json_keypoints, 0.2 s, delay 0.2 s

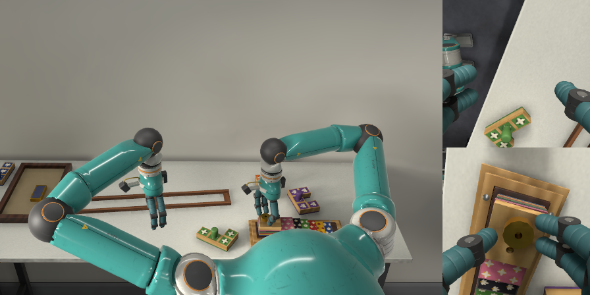R 385 -87 77, 1 1 -100, 100 0 1, 33, tips 0 -26 145, 12 24 146, -12 25 147. L 416 243 156, 0 0 -100, 100 1 0, 69, tips 0 43 145, 12 -42 147, -12 -42 146. Base. Camera -578 433 1063, 77 -30 -57, -35 -94 2
{"right": {"points": [384.2, -88.0, 197.4, 358.6, -87.2, 77.3, 411.4, -87.4, 77.6], "thumb": [0.0, -25.5, 145.3], "index": [11.5, 24.3, 146.4], "middle": [-11.5, 24.6, 146.7]}, "left": {"points": [416.4, 242.9, 276.0, 460.4, 243.4, 155.9, 371.7, 242.3, 156.1], "thumb": [0.0, 43.5, 145.3], "index": [11.5, -42.3, 146.8], "middle": [-11.5, -42.2, 146.4]}, "base": [0.0, 0.0, 0.000]}

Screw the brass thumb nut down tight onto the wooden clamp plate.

{"right": {"points": [384.6, -88.6, 197.5, 368.9, -109.3, 77.3, 402.4, -67.7, 77.7], "thumb": [0.0, -25.6, 145.2], "index": [11.5, 24.4, 146.4], "middle": [-11.5, 25.1, 146.6]}, "left": {"points": [416.2, 243.0, 275.9, 460.5, 243.5, 155.8, 371.3, 242.4, 156.1], "thumb": [0.0, 42.9, 145.3], "index": [11.5, -41.9, 146.8], "middle": [-11.5, -41.9, 146.4]}}
